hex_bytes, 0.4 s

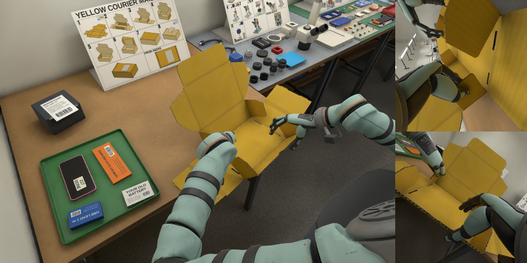R 256 577 525, -28 96 -5, -71 -18 68, 62, tips 13 5 106, 18 77 106, 3 82 105. L 53 588 522, -42 71 56, -80 1 -60, 0, tips 14 -34 103, 18 -42 106, 6 -42 104. Base. Camera 647, 0 72 69, 100 0 0

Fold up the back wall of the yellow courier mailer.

75A8DF8C492C8FF8B315F8007F47F47FF800809801804802800800800800800800FFF800800800800800800800800800800800800
